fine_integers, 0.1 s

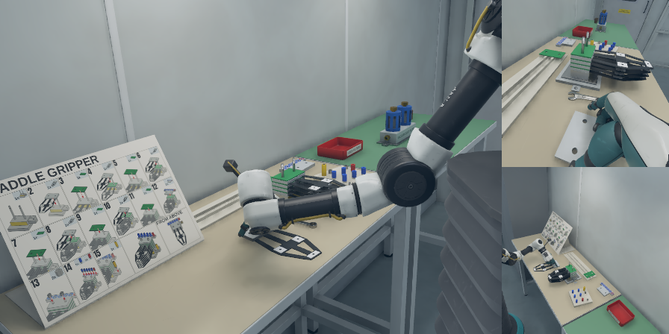R 498 -403 875, 37 -33 -87, -67 -74 0, 72, tips 15 -12 123, 15 105 124, 6 44 74, -10 41 66, -21 40 59. Base. Camera 409 631 1394, 9 -94 -33, -100 -7 -7
49822,-40344,87535,26782,-10288,7097,7151,1514,-1198,12293,1516,10539,12380,648,4367,7407,-979,4076,6640,-2148,3958,5913,0,0,0

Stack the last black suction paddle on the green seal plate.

49755,-40321,86442,26780,-10287,7122,7151,1530,-1225,12269,1520,10554,12377,649,4368,7419,-980,4077,6591,-2129,3960,5920,-4,4,-1
